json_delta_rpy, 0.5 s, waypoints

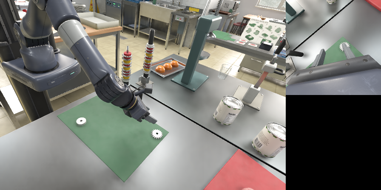R 715 -1 82, 43 56 -71, 79 -61 0, 58. Base. Camera 859 -420 512, -32 73 -61, 87 48 11

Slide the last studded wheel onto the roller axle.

{"arm": {"position": {"x": 49.2, "y": -8.2, "z": -42.7}, "rotation": {"roll": -0.1, "pitch": -0.3, "yaw": -0.2}}, "base": {"forward": -0.1, "left": 0.0, "turn_left": 0.0}}
